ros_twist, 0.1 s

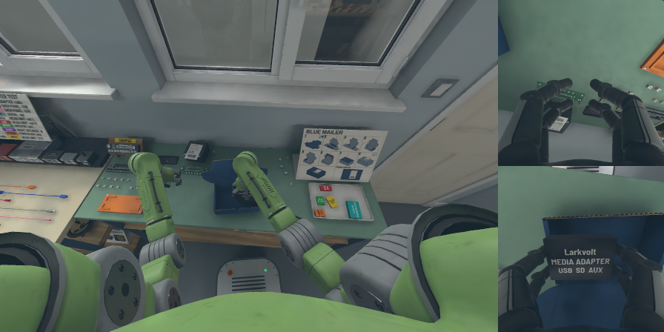R 452 -16 107, 0 -1 -100, 0 100 -1, 93, tips 18 -55 147, 18 54 147, -18 53 147, -18 -55 147. L 518 346 141, 26 4 -97, -17 99 0, 26, tips 18 21 147, 18 -21 147, -18 -21 147, -18 21 146. Base. Camera 104 -4 858, 56 -4 -83, -6 -100 0

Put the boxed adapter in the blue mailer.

right_twist: {linear: {x: -0.003, y: 0.199, z: -0.077}, angular: {x: -0.02, y: 0.01, z: 0.04}}
right_gripper: {position: 0.077}
right_thumb: {thumb_x: 0.000, thumb_y: 0.000, thumb_z: 0.000}
right_index: {index_x: 0.000, index_y: 0.000, index_z: 0.000}
right_middle: {middle_x: 0.000, middle_y: 0.000, middle_z: 0.000}
right_ring: {ring_x: 0.000, ring_y: 0.000, ring_z: 0.000}
left_twist: {linear: {x: 0.000, y: 0.004, z: -0.002}, angular: {x: 0.00, y: 0.00, z: 0.00}}
left_gripper: {position: 0.026}
left_thumb: {thumb_x: 0.000, thumb_y: 0.000, thumb_z: 0.000}
left_index: {index_x: 0.000, index_y: 0.000, index_z: 0.000}
left_middle: {middle_x: 0.000, middle_y: 0.000, middle_z: 0.000}
left_ring: {ring_x: 0.000, ring_y: 0.000, ring_z: 0.000}
cmd_vel: {linear: {x: 0.000, y: 0.000}, angular: {z: 0.00}}
